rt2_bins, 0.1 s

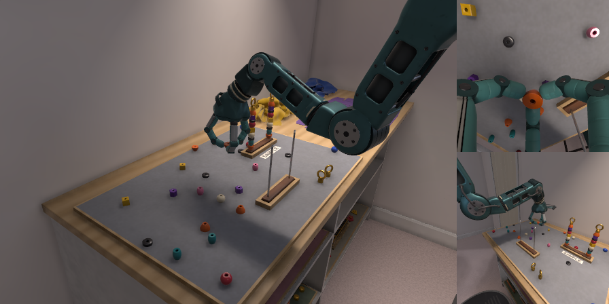R 520 -45 121, 6 5 -100, -96 -28 -7, 20, tips 0 -19 136, 15 9 135, -16 9 136. Base. Camera 45 607 510, 53 -73 -44, -80 -59 2

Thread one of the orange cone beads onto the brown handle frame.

0 113 130 140 128 128 134 247 128 128 128 128 128 128 128 128 128 128 128 128
